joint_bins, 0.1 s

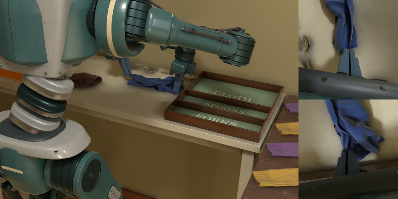R joints 61 48 -80 94 76 -72 -44, 465 -213 19, 1 17 -99, 100 -3 0, 3. L joints 73 17 -93 85 74 -65 -45, 478 -17 44, 9 -25 -97, -91 38 -18, 2. Torso joints 376. Base. Camera -886 -650 719, 82 33 -46, 38 -93 1

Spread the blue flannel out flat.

128 128 128 128 128 128 128 8 128 130 129 129 128 127 133 6 128 128 128 128
